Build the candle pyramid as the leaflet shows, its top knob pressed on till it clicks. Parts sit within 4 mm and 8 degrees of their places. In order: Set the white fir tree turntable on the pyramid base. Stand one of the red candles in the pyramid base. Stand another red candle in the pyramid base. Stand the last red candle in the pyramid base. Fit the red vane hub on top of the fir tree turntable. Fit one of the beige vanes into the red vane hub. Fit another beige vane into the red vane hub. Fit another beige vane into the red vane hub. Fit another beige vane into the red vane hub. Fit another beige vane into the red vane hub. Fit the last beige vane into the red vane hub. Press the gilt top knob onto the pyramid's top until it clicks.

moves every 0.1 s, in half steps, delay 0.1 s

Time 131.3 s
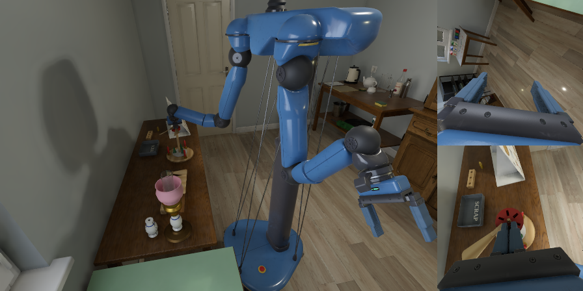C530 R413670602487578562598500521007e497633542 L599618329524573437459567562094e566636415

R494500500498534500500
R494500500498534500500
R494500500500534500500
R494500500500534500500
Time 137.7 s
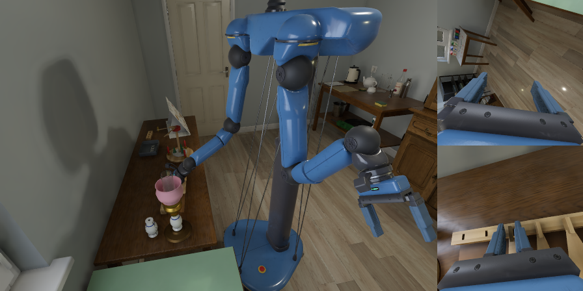C530 R410721493432573494491500600022e511636528 L599618329524573437459567562094e566636415

hold
hold
R500500500500500500478
hold
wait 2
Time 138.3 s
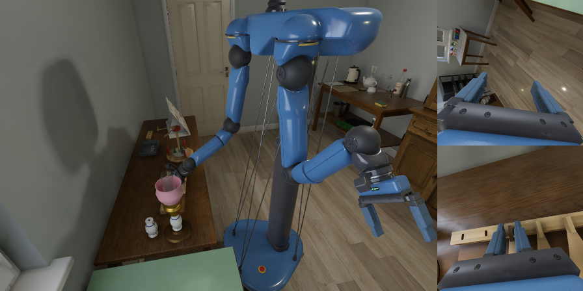C530 R410721493432573494491500600022e511636528 L599618329524573437459567562094e566636415

hold
hold
R500496500
R502480500
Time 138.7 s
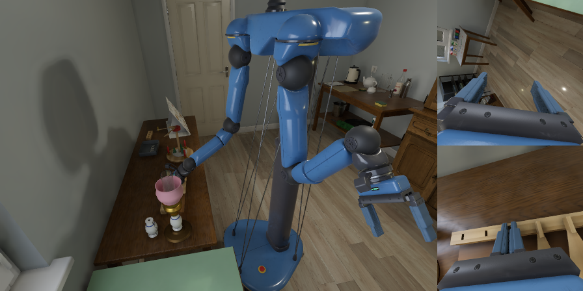C530 R410721493432573494491500600007e511636528 L599618329524573437459567562094e566636415

R503460505500502500500
R506442526500506500500
R506430551500512500500
R506426572500518498500
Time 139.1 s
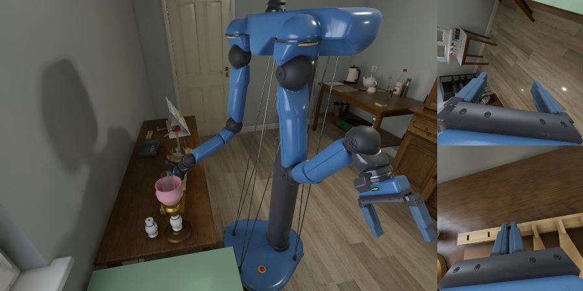C530 R411713495432573495493500600007e516637530 L599618329525573437459567562094e566636415

R505428584500522498500
R506432590500524498500
R507434593500526498500
R509434593500526498500
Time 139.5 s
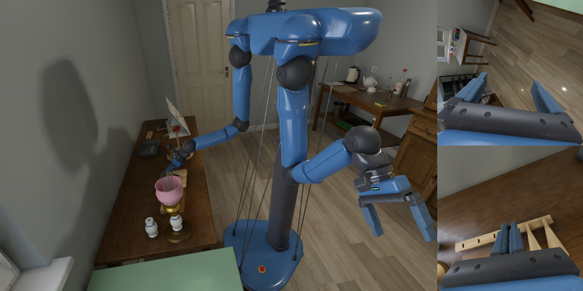C530 R412698512433574505508501600007e526637535 L599618330524573437459567562094e566636415

R509436595500528498500
R510440599500530498500
R509442601501530496500
R509446601501532496500
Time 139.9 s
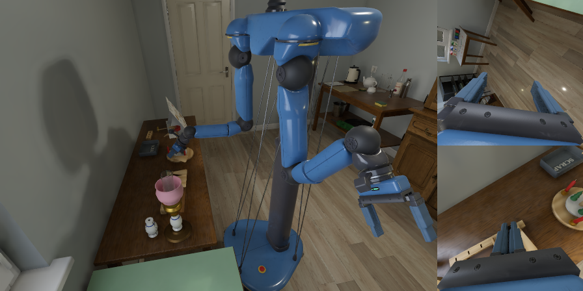C530 R414683533436575517528501596007e531637535 L599618329524573437459567562094e566636415

R507448603500534498500
R504450606500534498500
R501452608500532498500
R501456608500532498500
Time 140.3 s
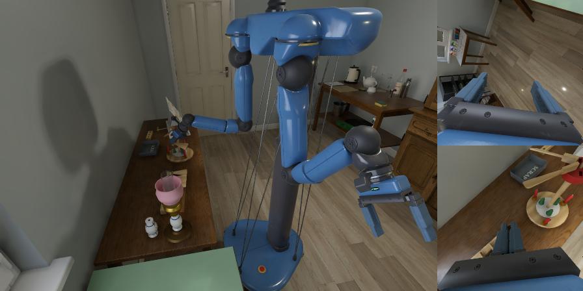C530 R416672555444576531549501587007e529637534 L599618329524573437459567562094e566636415

R501458608500532498500
R499462603500530498500
R498468598500526498500
R497480578500520498500
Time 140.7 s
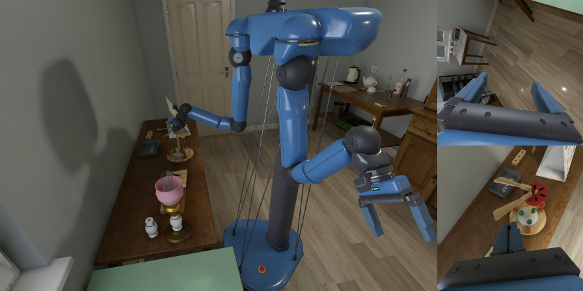C530 R416663578453577543568500574007e519637535 L599618329524573437459567562094e566636415

R499492551500514500500
R500498525
R500500506
hold
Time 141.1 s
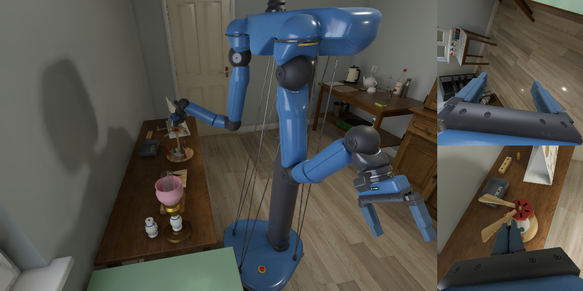C530 R416660590458578547575500566007e513637537 L599618330524573437459567562094e566636415

R500498500
hold
hold
R499500506
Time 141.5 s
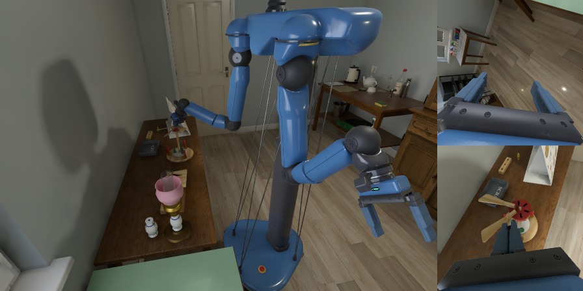C530 R416660590458577547575500566007e513637537 L599618329524573437459567562094e566636415

R499502512
R500504525500502498500
R498504539
R497506545
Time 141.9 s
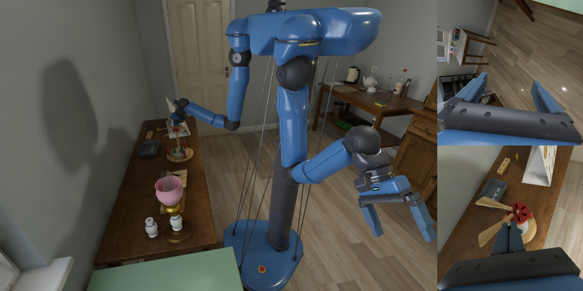C530 R416661594459578548576499565007e512637538 L599618329524573437459567562094e566636415

R499506543
R498506532
R499506518
R500506506500502500500
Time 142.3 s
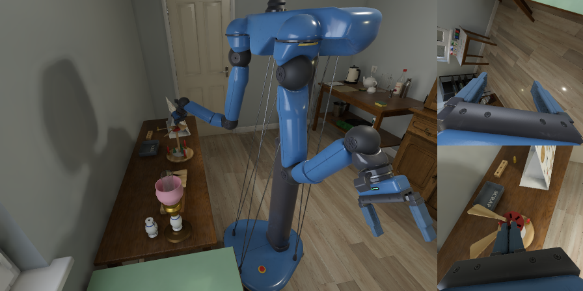C530 R415662602459578548576500565007e509636540 L599618330524573437459567562094e566636415

R502506500
R500506498
R500508500
R500510500
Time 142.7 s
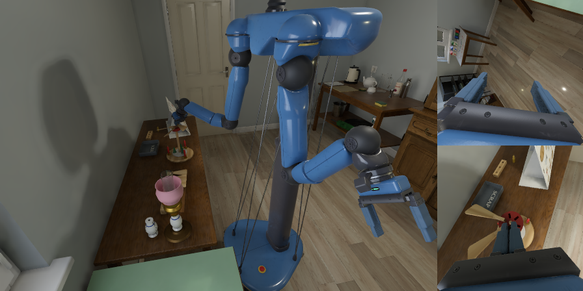C530 R415664603459578548576500565007e509636540 L599618329524573437459567562094e566636415

R500510500
R500510500
R500510500
R502512500
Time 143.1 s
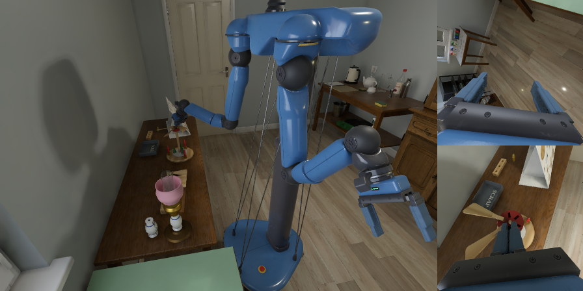C530 R415666603460578548576500565007e509636540 L599618330524573437459567562094e566636415

R502514500
R500514500
R500510500
hold
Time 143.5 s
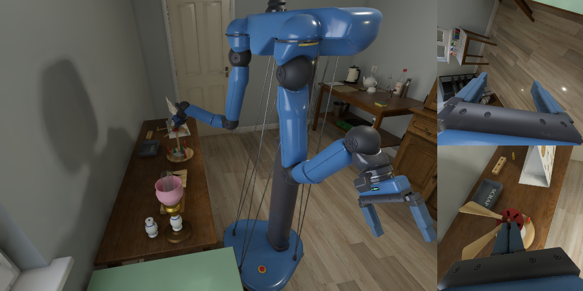C530 R415669603460578548576500565007e510636540 L599618329524573437459567562094e566636415

hold
hold
R499500498500508500500
R497500497500518500500
R497498497500526500500
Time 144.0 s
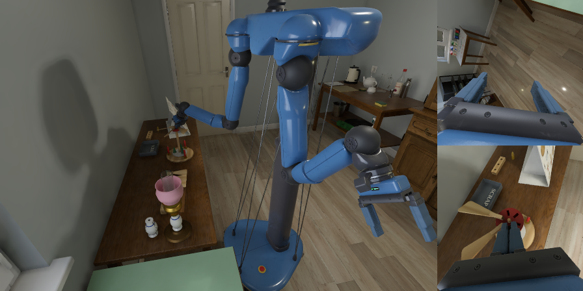C530 R415669603461578549578500563007e510636540 L599618329524573437459567562094e566636415

R496498499500532500500
R494498499500534500500
R495500497500536500500
R494500499500536500500
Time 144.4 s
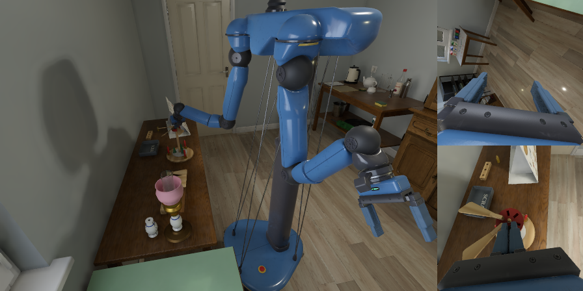C530 R414669602473578557590500544007e504635541 L599618329524573437459567562094e566636415

R494500499500536500500
R494500499500536500500
R494498499500536500500
R494498500500536500500
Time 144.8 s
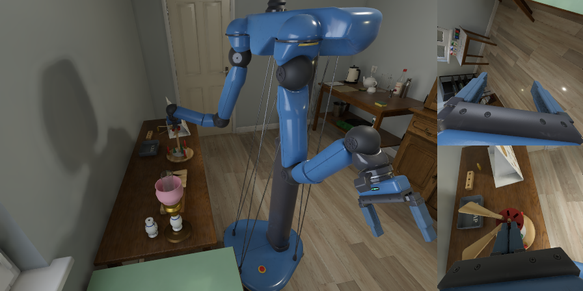C530 R413669602489577562598500517007e495633542 L599618329524573437459567562094e566636415

R494500500500534500500
R494500500500534500500
R494500500498536500500
R496498501498536500500
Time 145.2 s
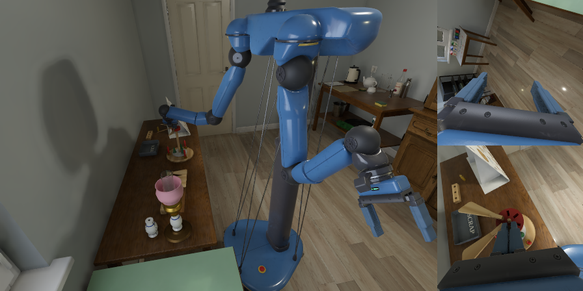C530 R412669602506577563600500490007e485629544 L599618329524573437459567562094e566636415

R496498501500532500500
R496500501500524500500
R498500500500518500500
R500498500500510500500
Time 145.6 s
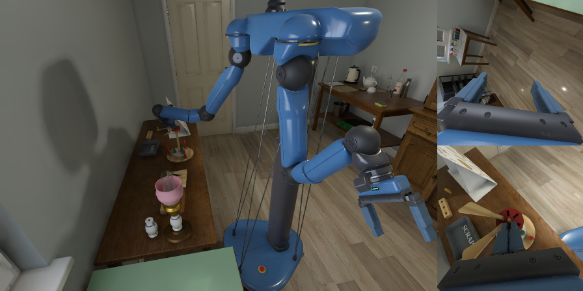C530 R411669602521577560594499467007e476623546 L599618329524573437459567562094e566636415

R500498500
hold
hold
R500500500500500500510
R500500500500500500508
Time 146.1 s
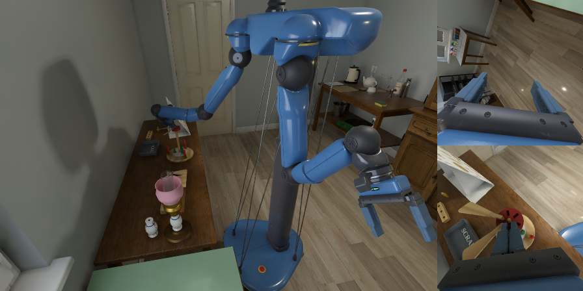C530 R411669602524577559593499463007e474622547 L599618329524573437459567562094e566636415

hold
hold
hold
hold
R499488498
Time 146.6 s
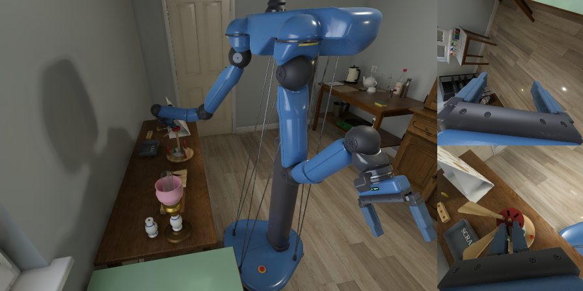C530 R411669602524577559593499463015e474622547 L599618329524573437459567562094e566636415

R498470493
R493456478500492500521
R491454456500482500500
R491462438500472500500
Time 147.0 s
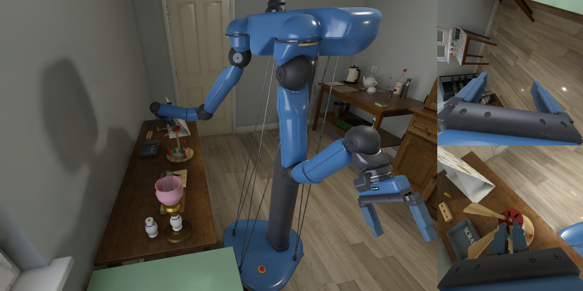C530 R410664600522578559594500465015e474622546 L599618330524573437459567562094e566635415

R491478430500466500500
R492490428500464500500
R493500430500462498500
R495508433500462500500
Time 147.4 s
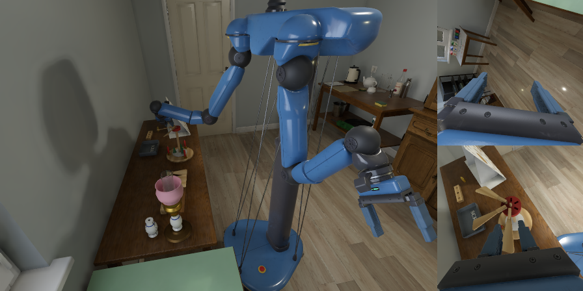C530 R408658585507578563599500489036e481627539 L599618329525573437459567562094e566636415

R496514435500462500500
R497518437500462500500
R499524440500462500500
R500528442500462500500
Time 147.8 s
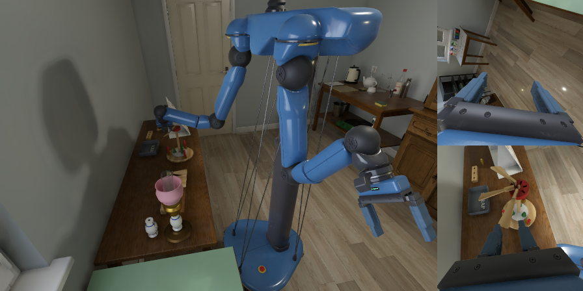C530 R407661570489577562598499518036e491632534 L599618329525573437459567562094e566636415

R502532445500464500500
R501536447500464500500
R503538449500462502500
R505538450500462502500
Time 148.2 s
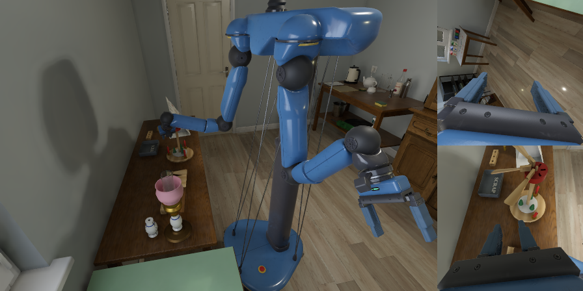C530 R407668558472577557589499545036e502635532 L599618329524573437459567562094e566636415

R505540450500462500500
R505540450500462500500
R507540450498462500500
R507540450500462502500
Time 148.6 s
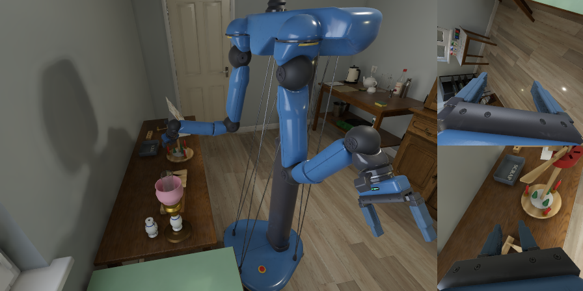C530 R408676547457577547573499569036e512637532 L599618329524573437459567562094e566636415

R505540450500462502500
R507540448500462500500
R507540448500462500500
R508542446498462500500
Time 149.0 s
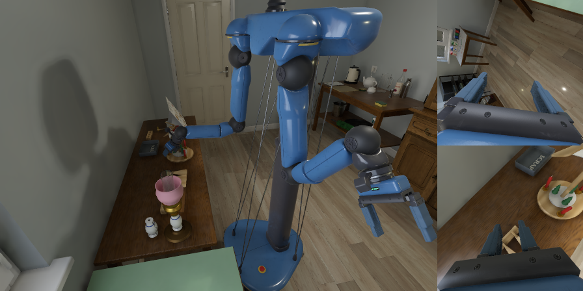C530 R409685535445577533550499587036e520637533 L599618329524573437459567562094e566636415

R508542446498462501500
R510542445500462502500
R511544441500462500500
R510546438500462500500
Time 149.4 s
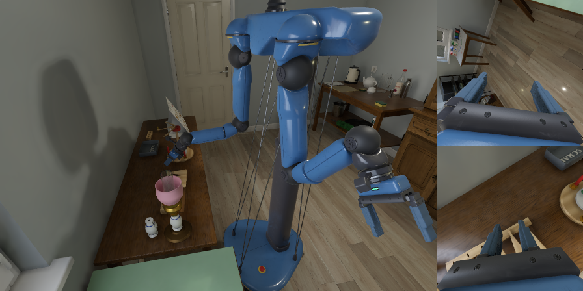C530 R411695523437576515523500597036e524637534 L599618329524573437459567562094e566636415

R509548440498464500500
R507544448498470500500
R504534462500478500500
R502522478500488500500
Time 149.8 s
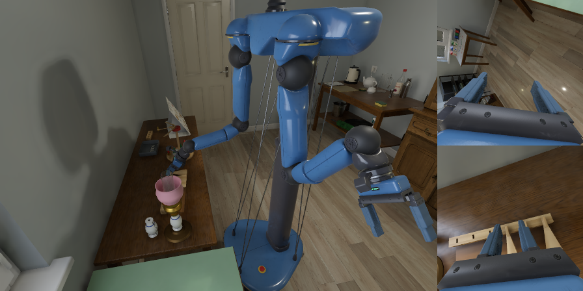C530 R413705510436577498497500600036e524637534 L599618329524573437459567562094e566636415

R501510490
R500502498
hold
hold
R496518501500500500486
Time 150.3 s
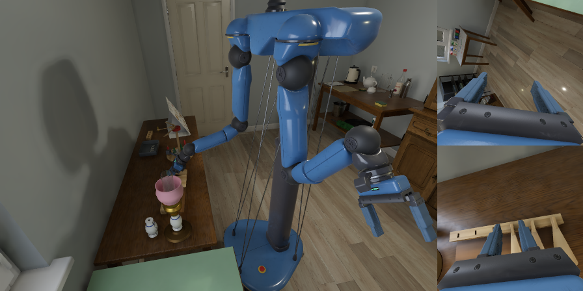C530 R413708507436577495492500600036e523637534 L599618329524573437459567562094e566636415

R490538499
R487546501498500501500
R485546500
R490540499
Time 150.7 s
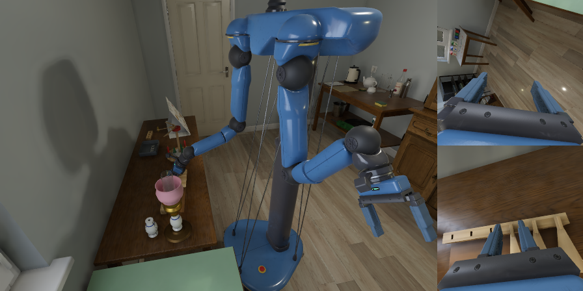C530 R411715507436576494492501600028e519637532 L599618329524573437459567562094e566636415

R492528498
R496514499
hold
hold
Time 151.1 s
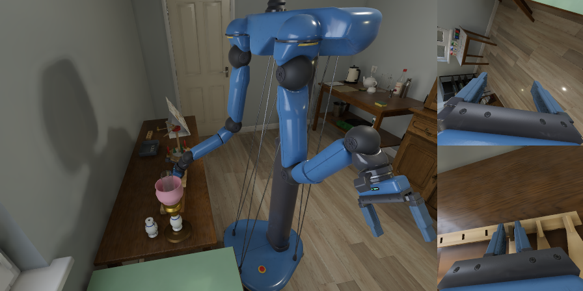C530 R409721507435576494492501600022e514637531 L599618329524573437459567562094e566635415

R502500500500498500478
hold
hold
hold
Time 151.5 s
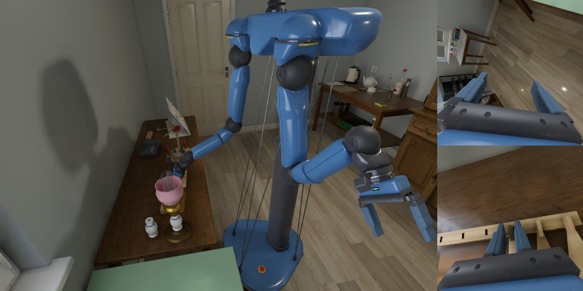C530 R409721507435576493491501600022e514637531 L599618329524573437459567562094e566636415

hold
hold
R500496500
R500482500
R501462504500502500500
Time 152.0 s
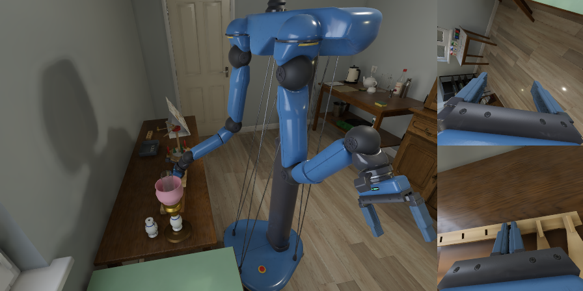C530 R409721507436576493491501600007e514637531 L599618329524573437459567562094e566636415

R506444518500506500500
R508430535500510500500
R507426555500516498500
R507426570500522498500
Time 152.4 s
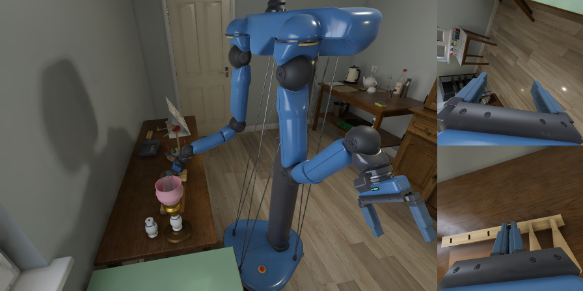C530 R410710511435576496495501600007e521637533 L599618329524573437459567562094e566636415

R507430576500524498500
R506432580502526499500
R508434583502528499500
R509436585500528498500
